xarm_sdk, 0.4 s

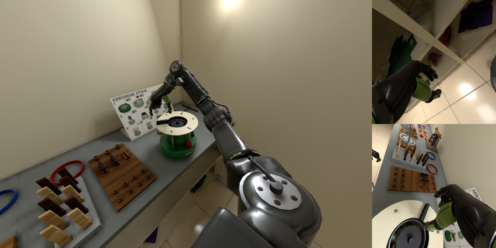R 561 -378 1122, -2 1 -100, 51 86 0, 54, tips 15 0 125, 15 94 125, 6 44 74, -10 40 66, -22 38 58. L 220 324 511, -13 20 -97, -99 6 14, 30, tips 15 -24 124, 23 -69 125, 6 -69 125, -10 -40 66, -21 -39 59. Base. Head -46 35. Camera 82 -65 1439, 57 -59 -57, -72 -69 0
right.set_servo_cartesian([560.8, -378.3, 1121.6, 180.0, -1.5, 149.3])
right.set_gripper_position(481)
right.move_thumb(14.9, -0.3, 124.6)
right.move_index(15.3, 94.4, 125.3)
right.move_middle(6.1, 43.7, 74.0)
right.move_ring(-10.1, 39.8, 65.8)
right.move_little(-21.6, 38.3, 58.3)
left.set_servo_cartesian([220.1, 323.7, 511.5, 171.8, 11.0, -94.8])
left.set_gripper_position(267)
left.move_thumb(14.9, -24.1, 124.3)
left.move_index(23.3, -69.1, 125.1)
left.move_middle(6.0, -69.5, 125.1)
left.move_ring(-9.8, -40.3, 65.9)
left.move_little(-21.0, -38.9, 59.4)
base.move(0.0, 0.0, 0.0)
head.move(-46.3, 34.9)

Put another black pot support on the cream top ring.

right.set_servo_cartesian([560.7, -377.8, 1121.5, 180.0, -1.5, 149.3])
right.set_gripper_position(663)
right.move_thumb(14.9, -9.8, 123.6)
right.move_index(21.6, 103.8, 124.3)
right.move_middle(5.1, 70.6, 118.0)
right.move_ring(-10.1, 39.8, 66.2)
right.move_little(-20.6, 38.8, 59.6)
left.set_servo_cartesian([220.0, 323.8, 511.5, 171.8, 10.9, -94.9])
left.set_gripper_position(270)
left.move_index(23.3, -69.6, 125.1)
left.move_middle(5.9, -69.5, 125.2)
left.move_ring(-9.8, -40.2, 65.9)
left.move_little(-20.7, -39.0, 59.5)
